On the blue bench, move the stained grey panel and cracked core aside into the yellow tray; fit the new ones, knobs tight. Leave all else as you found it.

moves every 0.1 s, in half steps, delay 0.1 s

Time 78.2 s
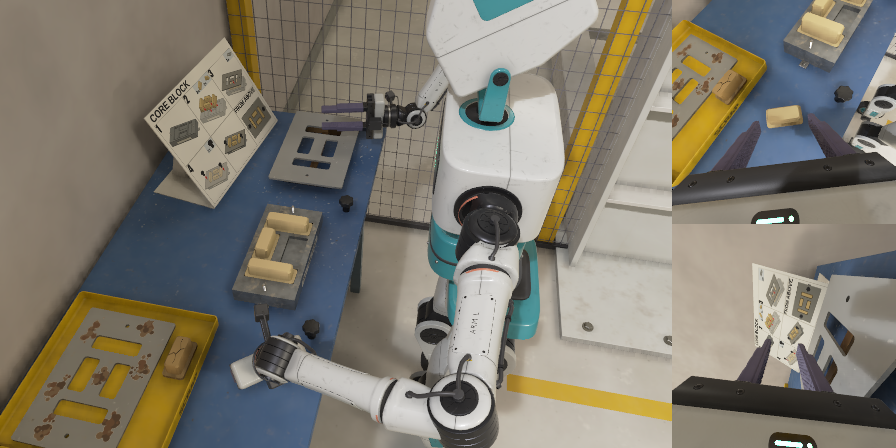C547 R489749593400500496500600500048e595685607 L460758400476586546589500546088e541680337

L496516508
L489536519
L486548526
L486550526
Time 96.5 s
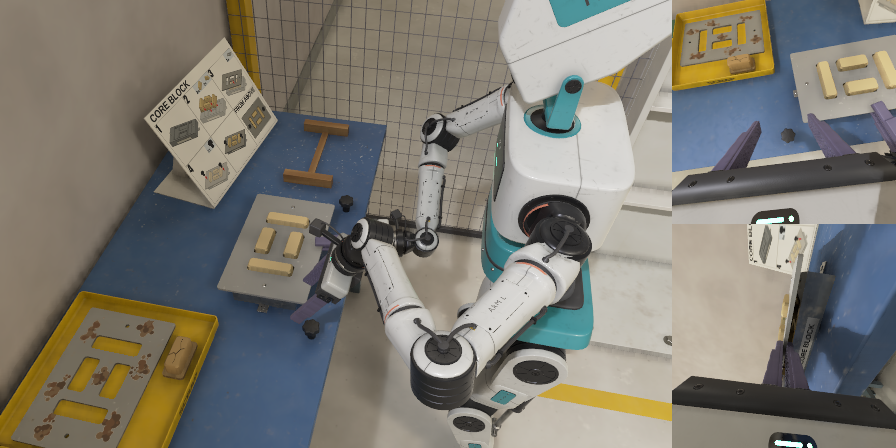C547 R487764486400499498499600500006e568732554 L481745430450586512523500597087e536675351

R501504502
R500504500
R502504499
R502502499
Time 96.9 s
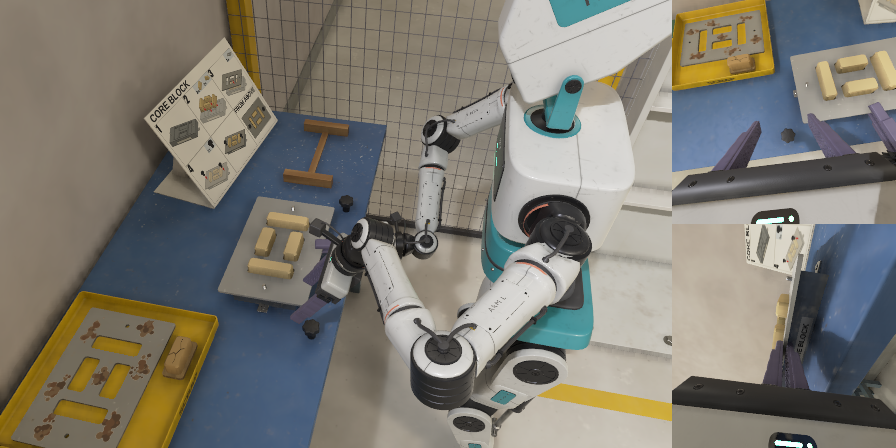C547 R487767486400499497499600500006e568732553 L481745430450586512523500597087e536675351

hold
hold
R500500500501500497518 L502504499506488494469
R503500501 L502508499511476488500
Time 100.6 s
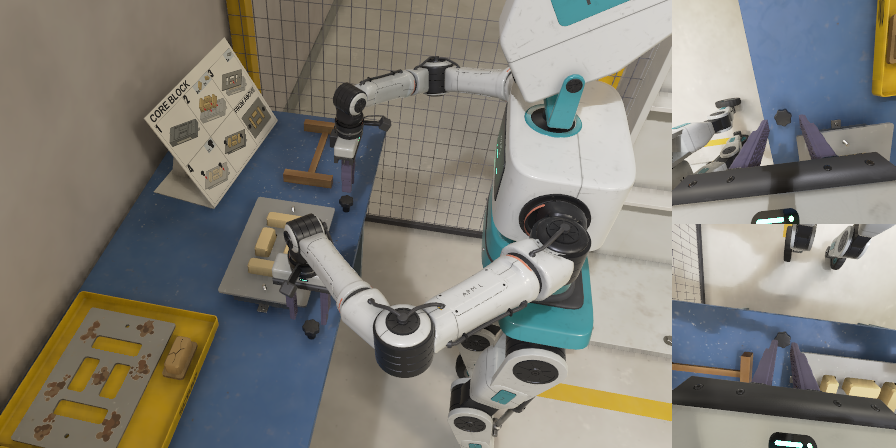C547 R507756528500600500478500402027e564704575 L485761429500600500402500521056e524681365

R497532502500520500500 L500544500
R498538504500522500500 L500532500
R498542504500518500500 L500518500
R498544501500512500500
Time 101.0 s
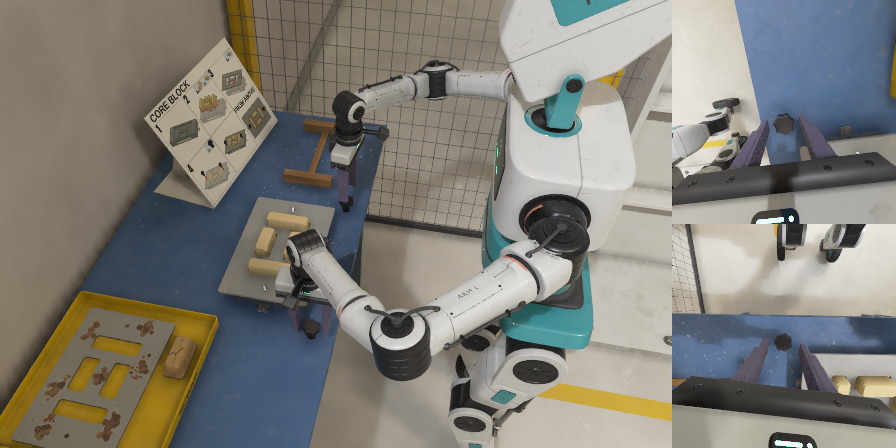C547 R507761529500600500467500406056e565707575 L485770429500600500402500520056e523685366

R500538500
R500530500
R500516500
hold
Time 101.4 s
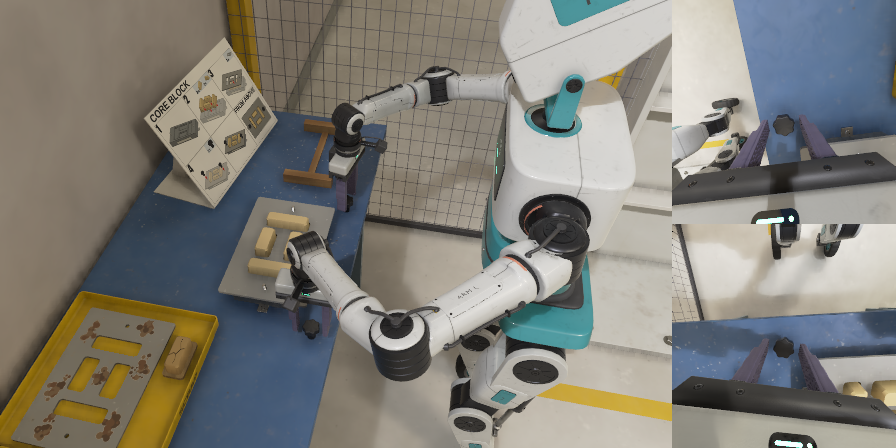C547 R507771529501600500460500408056e566710574 L485771429500600500402500521056e523685367

hold
R500500500500500500460 L500500500500498500460
R500500500500500500460 L500500500500498500460
R500500500500500500460 L500500500500500500460
R500500500500500500460
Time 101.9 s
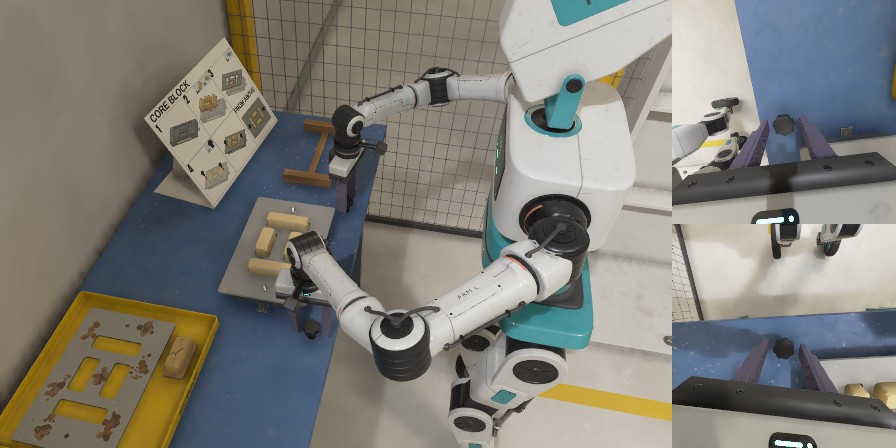C547 R507771529500600500460500408056e566710574 L485771429500600500402500520056e523685366

R500500500500500500490
R500500500500500500490 L500500500500500500461
R500500500500500500490
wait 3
R500496500 L500496500
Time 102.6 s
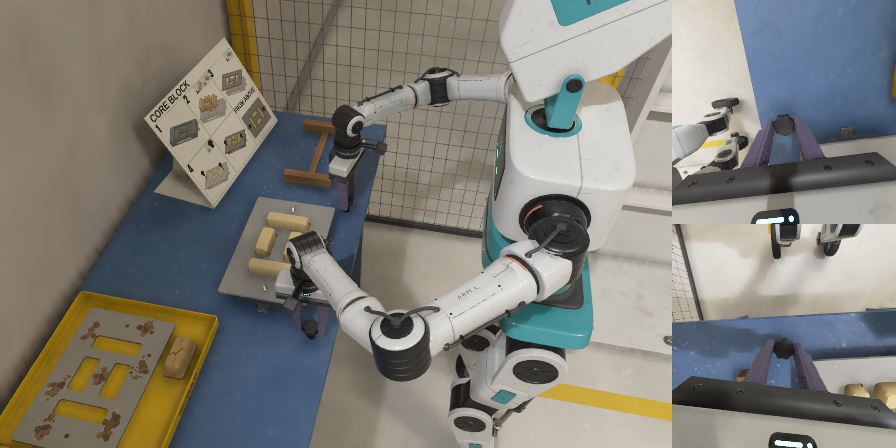C547 R507771529500600500460500408038e566710574 L485771429500600500402500520037e523685366

R500478500 L500476500
R500454500 L500454500
R500432500 L500432500
R497422499e482460505 L497422502
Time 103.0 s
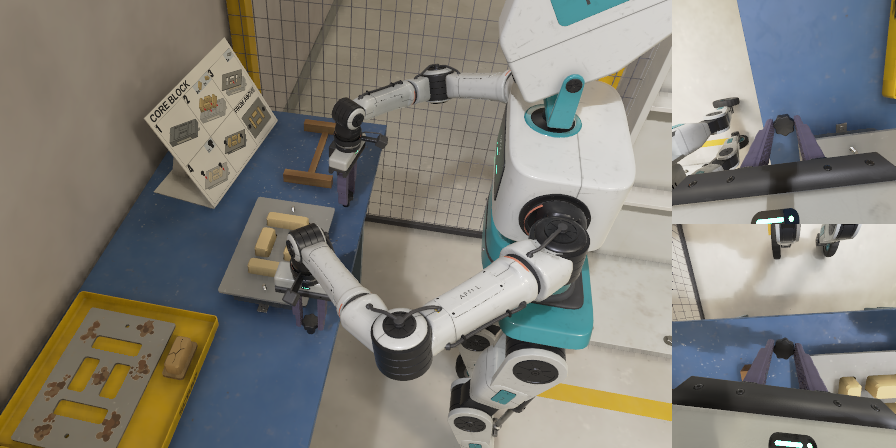C547 R507764529500600500460500408038e566708575 L486764429500600500402500520037e524683366

R476430492e468446495 L480428518e487468520
R451446484e456452474 L461448535e476474547
R431470476500500500500e450468454 L445472551
R420492473 L436492556
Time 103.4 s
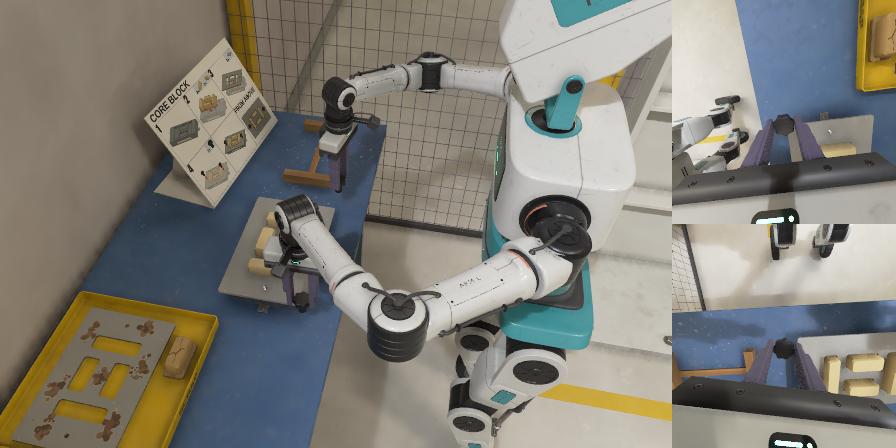C547 R499750527501600500460500408038e559699572 L479750434500600500402500520037e521677370

R416500471 L434500560
R416500471 L434502560
R418502473 L435502557
R426506475 L440506551
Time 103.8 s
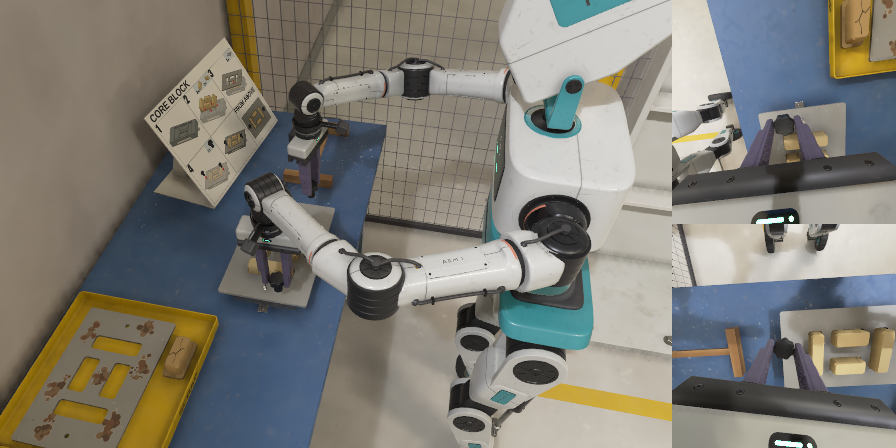C547 R481750520501600500460500408038e548694557 L465750447501600500402501520037e514677388

R450516485 L458516535
R474522493 L480524518
R491516497 L492518505
R497506499
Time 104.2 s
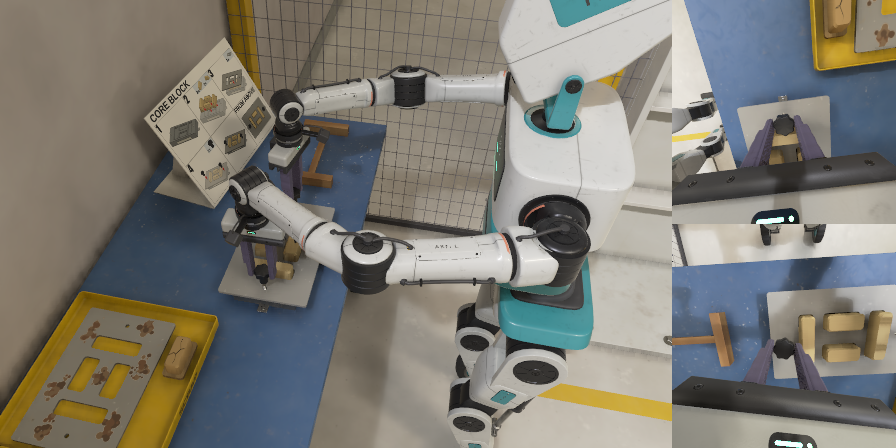C547 R472753517500600500460500408038e542691544 L458753454500600500402500520037e512680402

hold
hold
R500502500
R500504500 L502504499
R500508500 L502508499
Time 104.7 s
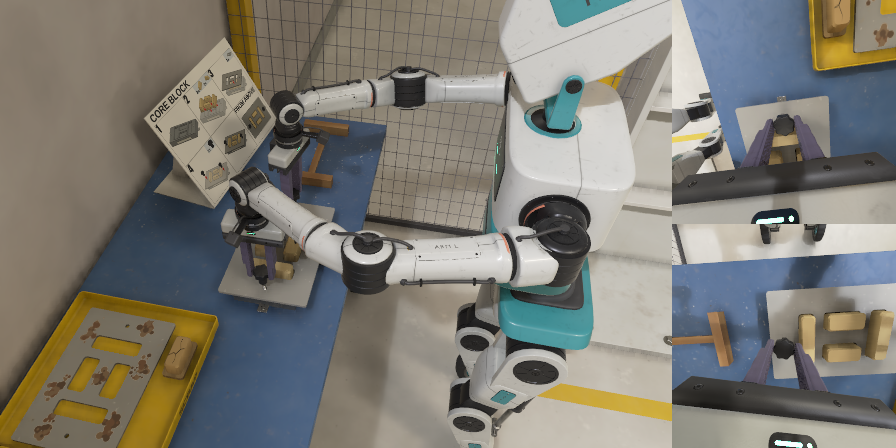C547 R472754517500600500460500408038e542691544 L458754454500600500402500520037e512680402

R500510500 L502510499
R500510500 L502508499
R500508500 L502508499
R500508500 L502510499
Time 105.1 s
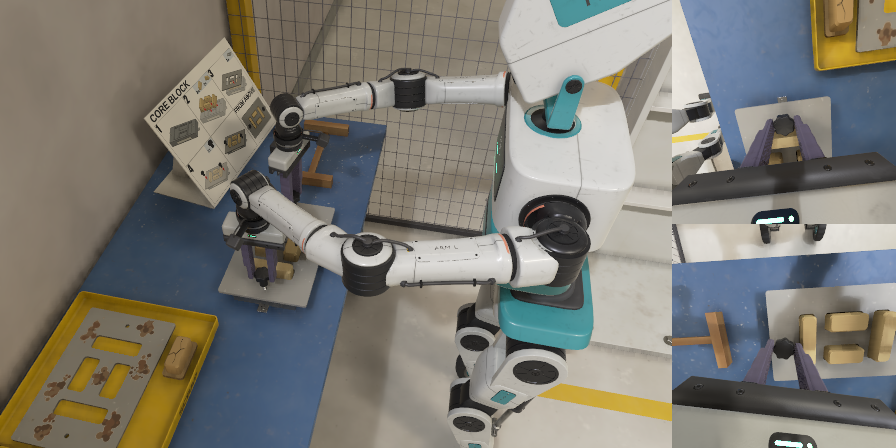C547 R472756517500600500460500408038e542692543 L458755454500600500402500520037e512681402

R500508500 L500510500
R500510500 L500510500
R502510499 L500508500
R502508499 L500508500
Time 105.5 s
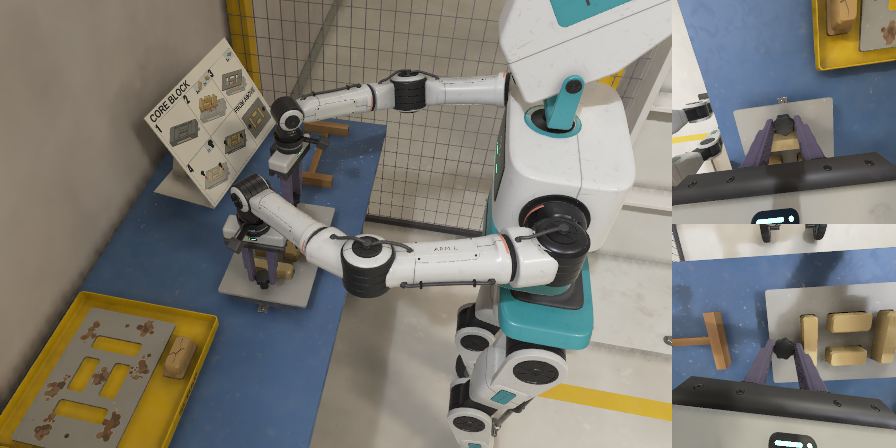C547 R472758517500600500460500408038e542693543 L458758454500600500402500520037e512682402

R502506499
hold
L500502500
hold
R502502499499508498500 L500502500500508500500
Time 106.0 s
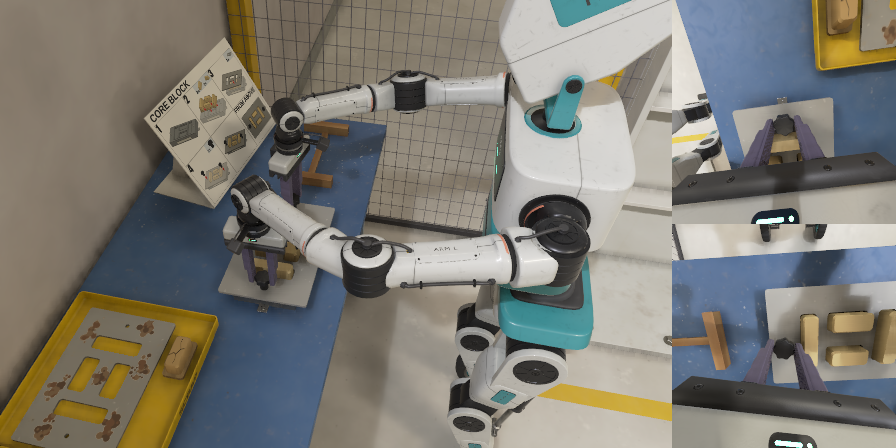C547 R472758517499600500460500408038e543694543 L458758454500600500402500520037e512682402

R503502498499544498500 L500502500500544500500
R503502498500584500500 L500502500500582500500
R503502498499602498500 L500502500500600500500
R503502498499606498500e502502499 L502502499500604500500
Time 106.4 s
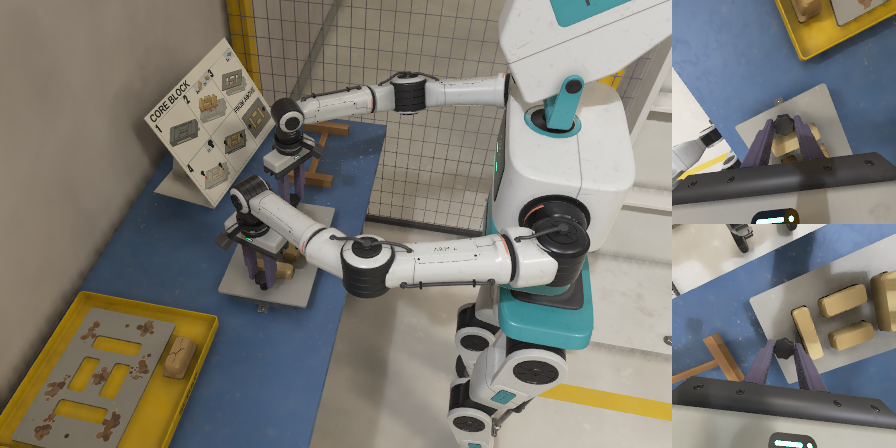C547 R472758517500600500426500433038e543694543 L458758454500600500419500558037e512683402

R503502498499606498500 L502502499500604500500
R504502499498606501500 L502502499500602500500
R504502499498606501500 L502502499500602500500
R504502499499608498500 L502502499500604500500
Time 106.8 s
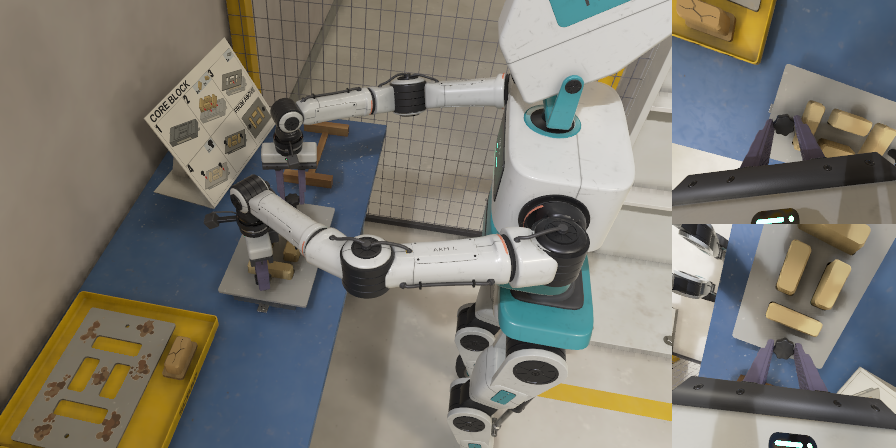C547 R472759517500600500400499507038e543695542 L458758454500600500484500599037e512683402

R504502499499608498500 L502502499500604500500
R504502499500606500500 L501502497500602500500
R504502499500606500500e505506504 L501502497500602500500
R506502498500606500500 L501502497500602500500
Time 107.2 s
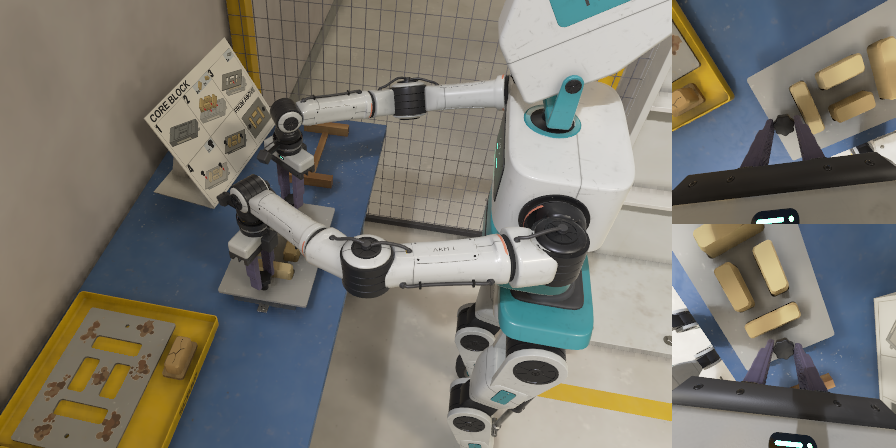C547 R471759517500600500436499577038e543697541 L458758454500600500559500581037e512683402

R506502498499606498500 L501502497500602500500
R506502498499606498500 L501502497501604502500
R506502498499606498500 L501502497501604502500
R506502498499606498500 L501502497500602500500
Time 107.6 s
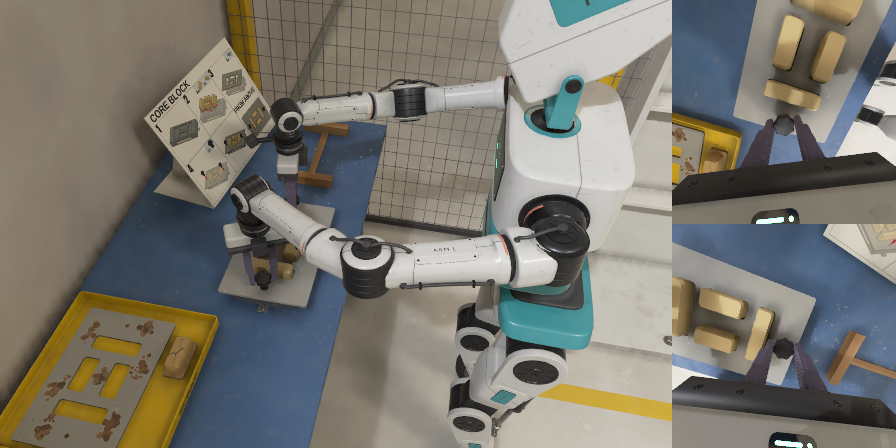C547 R471759518500600501511500599038e543698540 L458759454500600500599500515037e512683402

R505502497499606498500 L501502497500602500500
R505502497497608499500e503510501 L499502496500602500500
R505502497498606501500 L499502496500604500500
R505502497498606501500 L499502496500604500500
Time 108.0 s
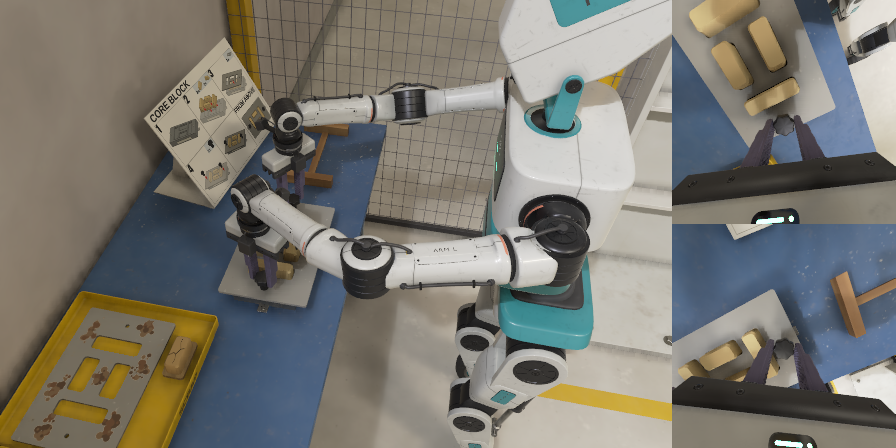C547 R471759518500600501580500561038e543700539 L458759454500600500581500441037e512684402

R505502497497606499500 L498502497500602500500
R504502495497606499500 L498502497501602502500
R504502495498606501500e503510501 L498502497501602502500
R504502495498606501500 L499502498500602500500
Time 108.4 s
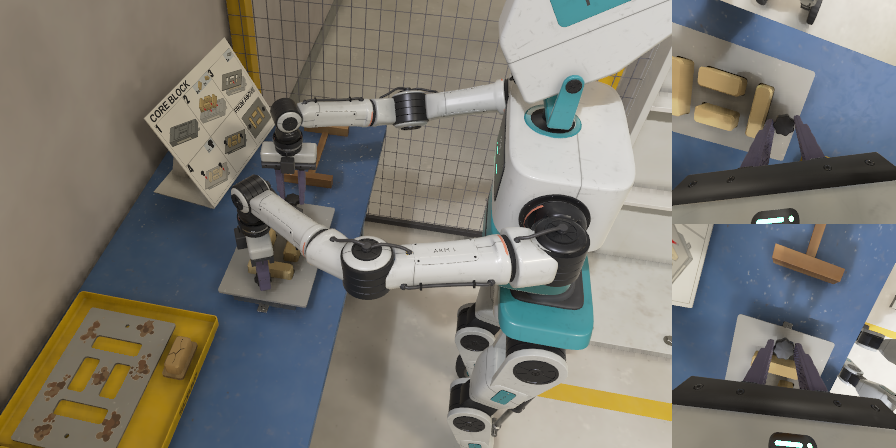C547 R472759518500600501599500485038e543702537 L458759454500600500515500401037e512684402

R504502495498606501500 L499502498500602500500
R504502495498600501500 L499502498501596502500
R502502496498562501500 L499502498501560502500
hold
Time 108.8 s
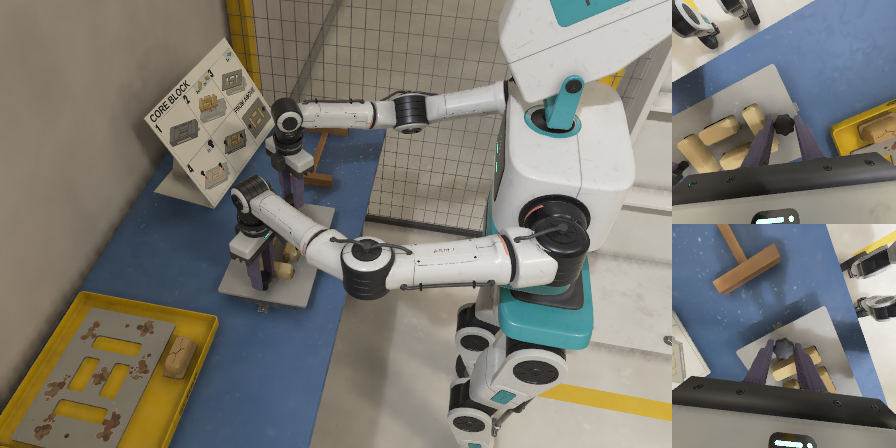C547 R472759518500600500563500422038e544703536 L458759454500600500446500416037e512684402

R502502496500504500500 L499502498500502500500
hold
hold
R500500500 L500500500500500500500
hold
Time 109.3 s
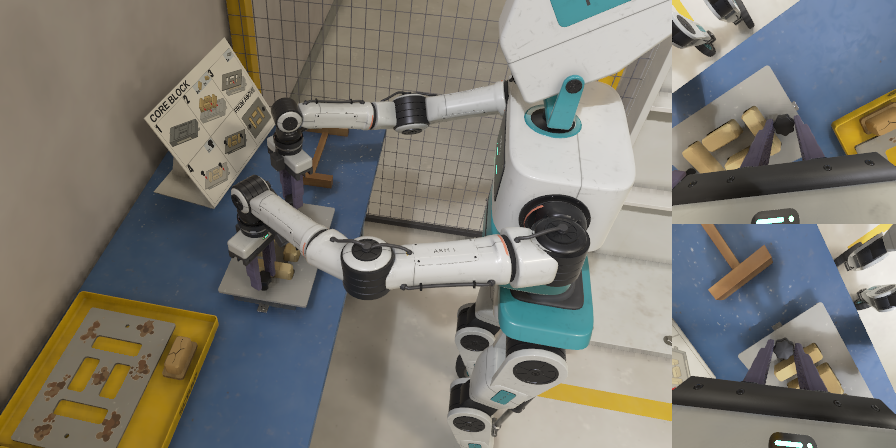C547 R472759518500600500559500420038e544703536 L458759454500600500443500418037e512684402

hold
hold
R500500500500500500511 L500500500500500500511
hold
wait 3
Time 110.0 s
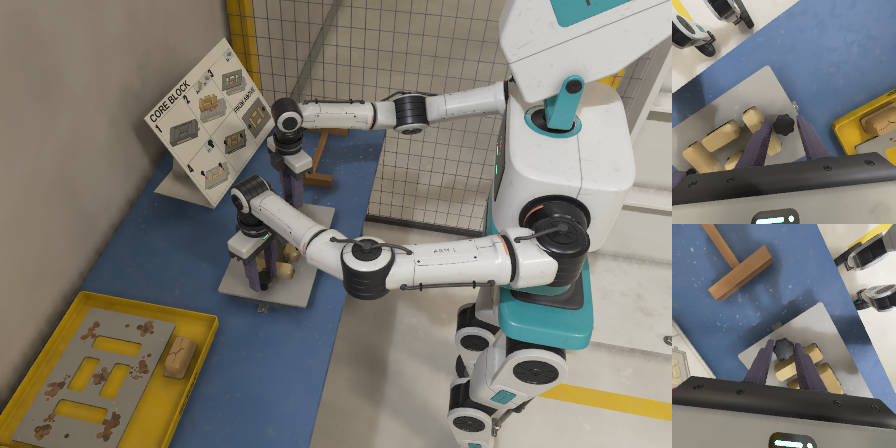C547 R472759518500600500559500420038e544703536 L458759454500600500443500418048e512684402

hold
R500500500500496500500 L500500500500496500500
R501500497500462500500 L499500498500462500500
R501502497500420500500 L497502499500420500500
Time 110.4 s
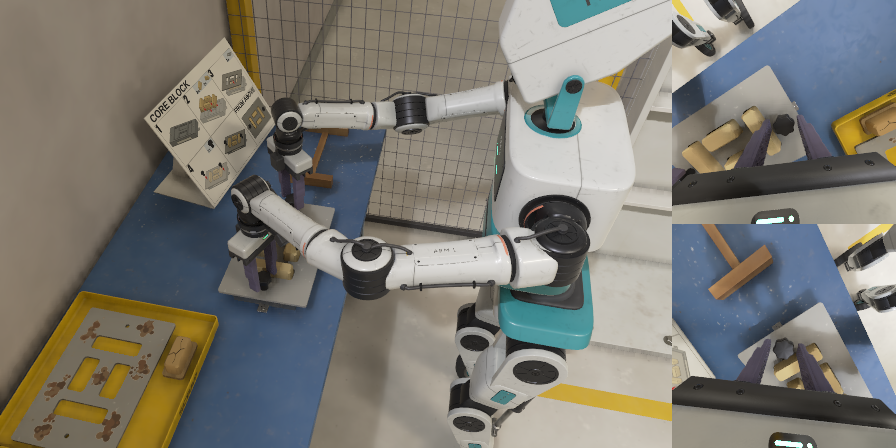C547 R472759518500600500560500420049e544703536 L458759454500600500443500418048e512684402

R502502499500398500500 L497502499500398500500
R500500500500392500500 L500500500500392500500
R500500500500392500500 L500500500500390500500
R500500500500392500500 L500500500500392500500
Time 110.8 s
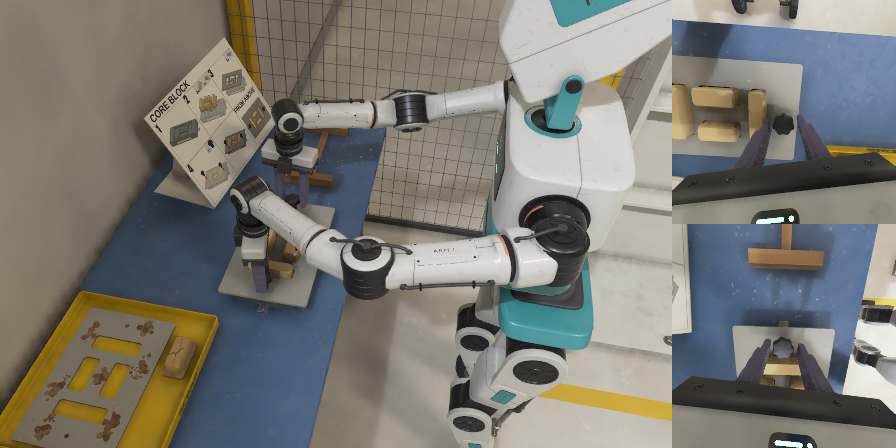C547 R472759517500600500598500479049e544703537 L458759454500600500511500401048e512684402

R500500500500392500500e499488513 L500500500500392500500
R500498500500392500500 L500498500501392502500
R500498500499392498500 L500500500501392502500
R500500500500392500500 L500500500500392500500
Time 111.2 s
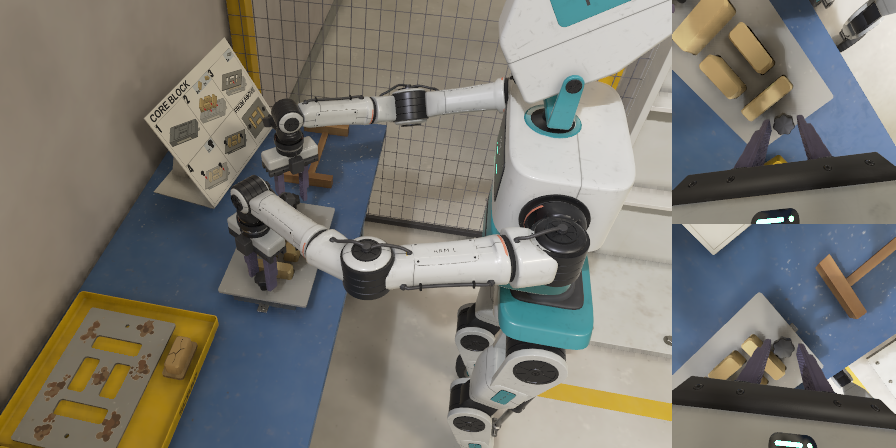C547 R472759517500600500582500557049e543701539 L458759454500600500581500441048e512684402

R500500500500392500500 L500500500500392500500
R500502500500392500500 L501500502500392500500
R500500500500392500500 L500500500502392499500
R501500502500392500500 L500500500502392499500
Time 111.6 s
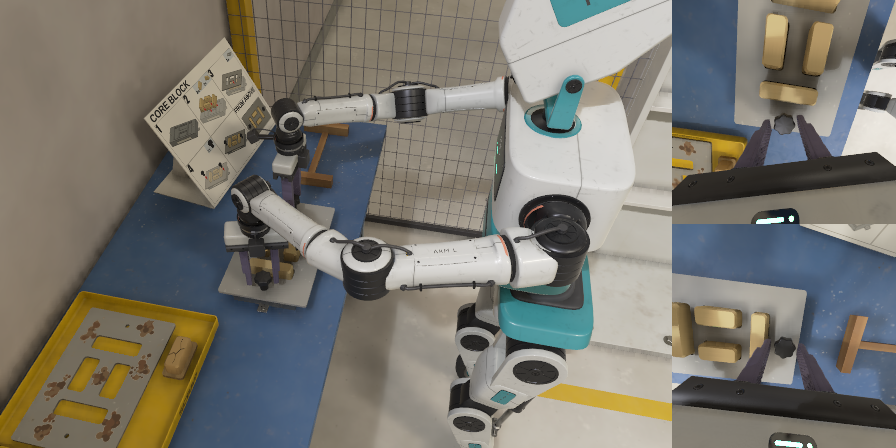C547 R472759517500600500513500599049e543699540 L458759454500600500598500519048e512684402

R500498500500390500500 L500500500500390500500
R500498500500390500500e497486507 L500500500498390501500
R500500500500392500500 L500500500500392500500
R500500500500392500500 L500500500500392500500
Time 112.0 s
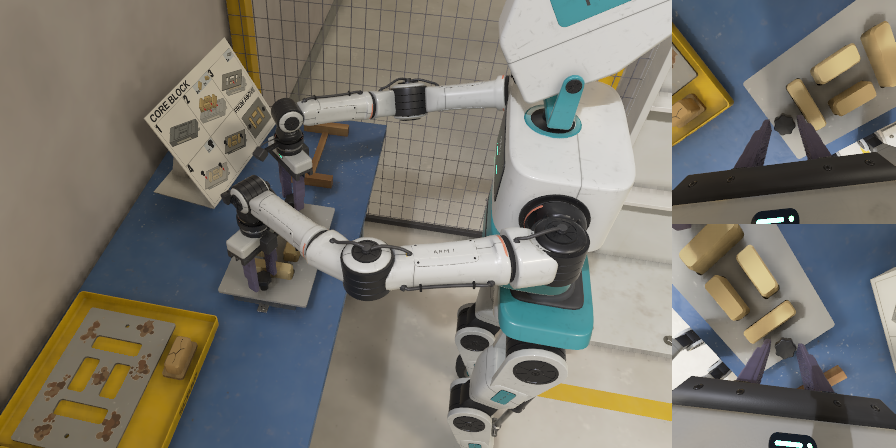C547 R472759517500600500443500582049e543697541 L458759454500600500560500580048e512685402

R500500500500392500500 L500500500500392500500
R498500501501392502500 L500500500500392500500
R500500500500392500500 L500500500500392500500
R500500500500392500500 L500500500500392500500
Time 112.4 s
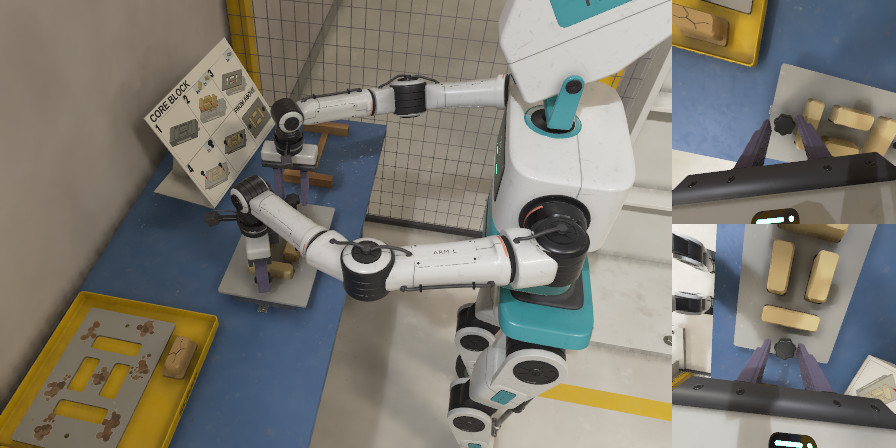C547 R472759517500600500401500514049e543696542 L458759454500600500482500598048e512685402

R500500500500392500500 L500500500500392500500e500494500
R500500500500392500500 L500500500500392500500
R500500500500392500500 L500498500500392500500
R500500500500394500500 L500500500500394500500
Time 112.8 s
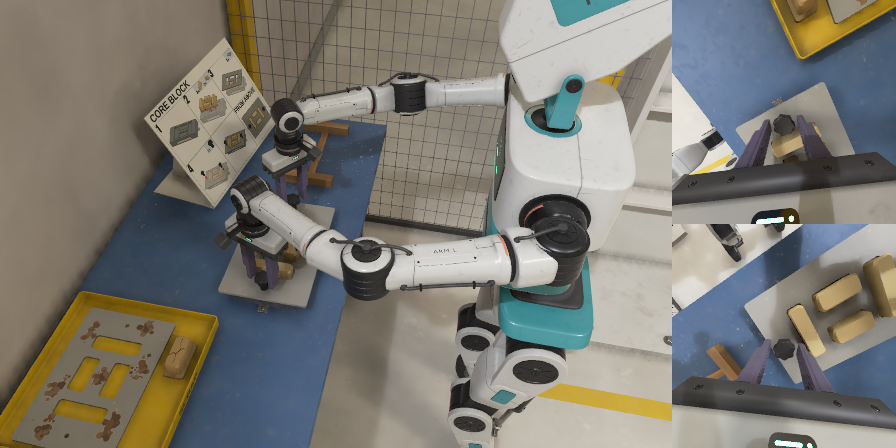C547 R472759517500600500429500429049e543695542 L458759454500600500410500544048e512684402

R500498500500430500500e500490507 L500500500500428500500
R500498500498474501500
L500498500500496500500
R499500498500500500500 L500498500
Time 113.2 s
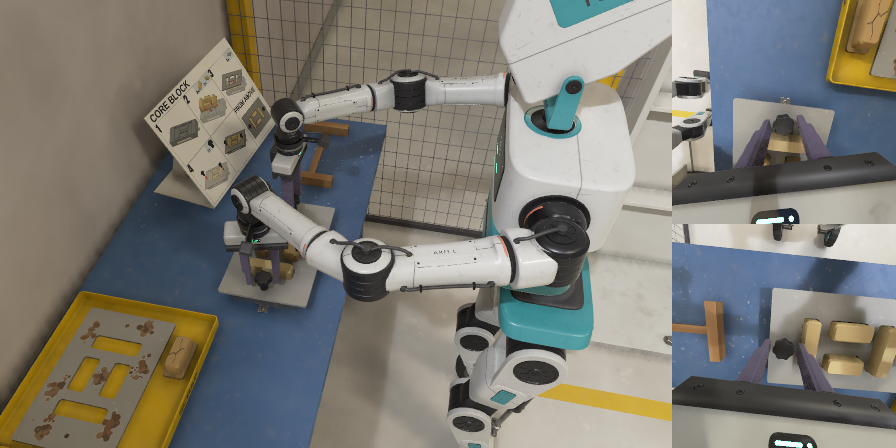C547 R472759517500600500474500403049e542693544 L458759454500600500400500493048e512685402

hold
R500500500
R501500502500500500460 L500500500500500500460
R500500500500500500460 L500500500500500500460
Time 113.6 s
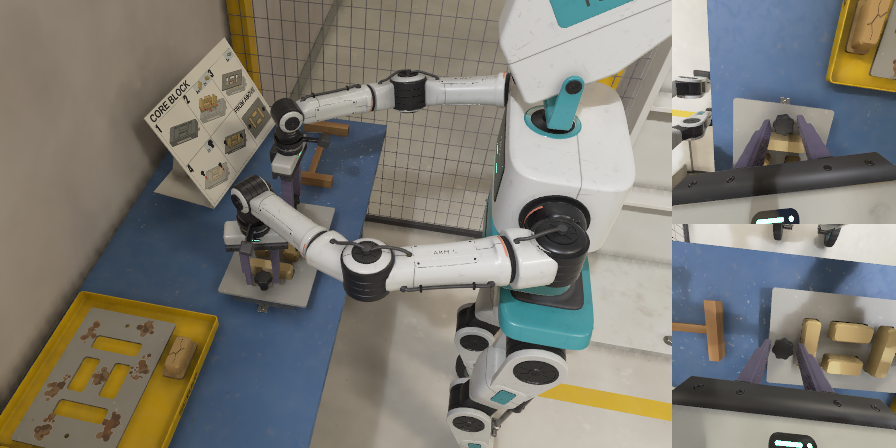C547 R472759517500600500475500403049e542693543 L458758454500600500400500493048e512684402

R500500500500500500460 L500500500500500500460
R500500500500500500460 L500502500500500500460
R499500498500500500490 L500502500500500500490
R499500498500500500490 L500502500500500500490
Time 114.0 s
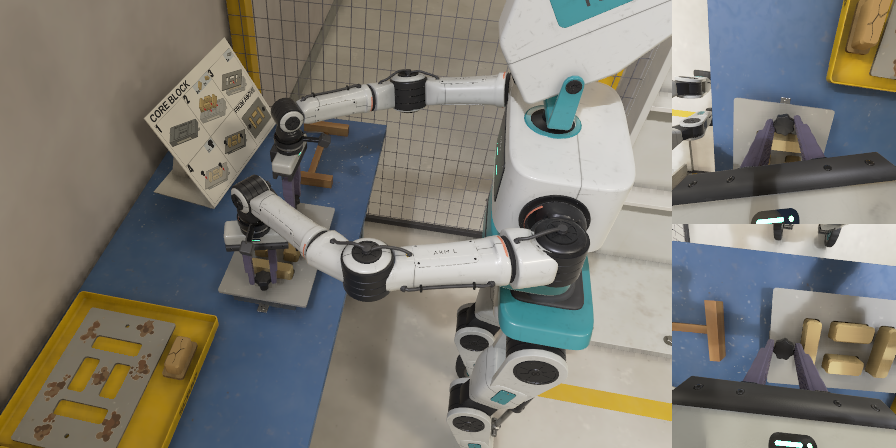C547 R472759517500600500475500403038e542693543 L458758454500600500400500493038e512684402

R499500498500502500490 L500502500500504500490
R499500498500538500500 L500502500500538500500
R499500498500582500500 L500502500500580500500
R500500500500602500500 L500502500500602500500
